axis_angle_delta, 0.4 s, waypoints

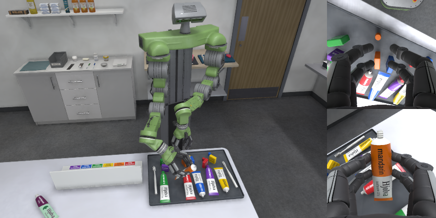R 587 -274 145, 56 58 -59, 62 -77 -16, 31, tips 18 -23 146, 18 24 146, -18 27 146, -18 -25 146. L 388 -199 97, 0 1 -100, -5 100 1, 29, tips 19 22 146, 18 -22 146, -18 -22 146, -18 21 146. Base. Camera 1247 -691 1005, -76 34 -55, 41 91 -1

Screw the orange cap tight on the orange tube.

right position: 0.3 2.6 4.2; rotation: 0.07 -0.91 0.41 24.9; gripper: 1.6; thumb: 0.0 1.1 -0.3; index: 0.0 -1.6 -0.5; middle: 0.0 -1.9 -0.5; ring: 0.0 1.8 -0.6
left position: 0.0 -0.9 -3.1; rotation: -0.83 -0.55 -0.08 0.6; gripper: 2.8; thumb: 0.0 0.0 0.0; index: 0.0 0.0 -0.1; middle: 0.0 0.0 0.0; ring: 0.0 0.0 0.0
